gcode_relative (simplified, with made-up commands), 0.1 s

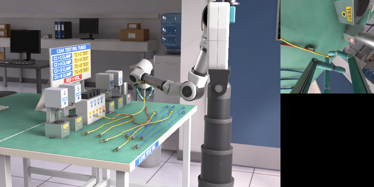R 458 -638 55, 12 -65 -75, 13 -74 67, 37, tips 0 53 154, 10 3 198, -10 4 198. Base. Camera -21 1854 562, 19 -96 -18, -98 -20 0

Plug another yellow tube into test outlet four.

G91 G1 X6.9 Y20.3 Z6.2 A0.1 B-0.1 C3.8 S21.7
